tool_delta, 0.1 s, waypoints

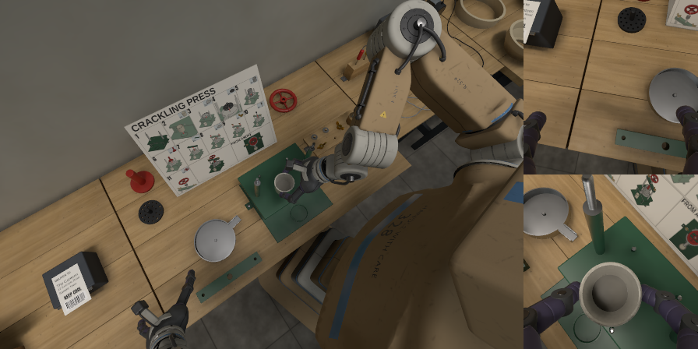R 76 673 215, -49 87 8, 15 0 99, 51, tips 0 -34 146, 0 33 146. L -215 652 -81, -36 87 35, 70 0 72, 126, tips 0 75 146, 0 -74 147. Base. Camera 855, 1 94 34, 100 -1 0

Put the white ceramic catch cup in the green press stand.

R472455514503501495486t500512498i500485497 L499500500t500500500 B500500500
